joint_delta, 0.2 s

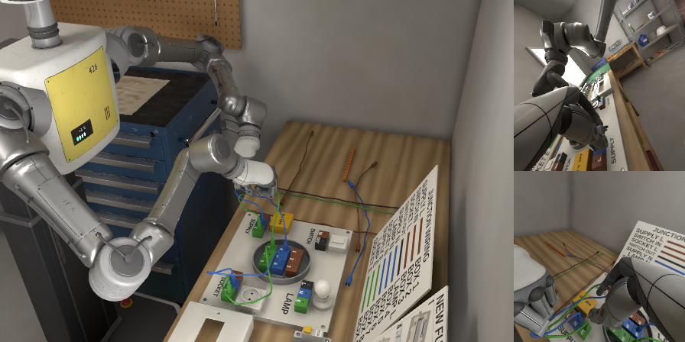R joints 50 23 -69 118 24 -72 81, 516 134 160, -12 35 -93, 93 38 2, 15, tips 15 29 134, 16 72 135, 7 47 79, -11 44 71. L joints 13 70 -38 133 90 -35 -38, 428 195 110, 8 -33 -94, -20 92 -34, 0, tips 19 -46 123, 19 -58 124, 7 -49 68, -11 -47 60. Torso joints 800. Base. Camera 912 -895 966, -30 77 -56, 94 35 -3

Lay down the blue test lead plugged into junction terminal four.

R532505526533548458503499t500501500i500500500m500500501r500500500 L473469470480461514476500t502483492i503514492m500501500r500501500 B500500500
